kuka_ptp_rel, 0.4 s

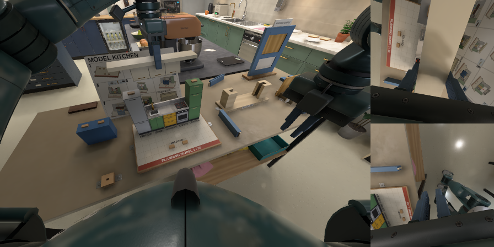R joints 125 71 -100 131 114 -100 122, 311 -266 232, 1 0 -100, -87 -50 -1, 16. L joints 109 13 -86 53 99 -108 -23, 564 103 297, 0 1 -100, 91 41 1, 52. Torso joints 449. Base. Head 0 47. Camera 109 0 467, 68 0 -73, 0 -100 0

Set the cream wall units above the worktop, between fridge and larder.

R: PTP_REL {A1 -0.05, A2 0.14, A3 -0.04, A4 0.01, A5 -0.09, A6 0.02, A7 -0.13}
L: PTP_REL {A1 -0.90, A2 -1.37, A3 -0.59, A4 -0.87, A5 -0.10, A6 0.94, A7 -1.62}
L: GRIP(41.9)
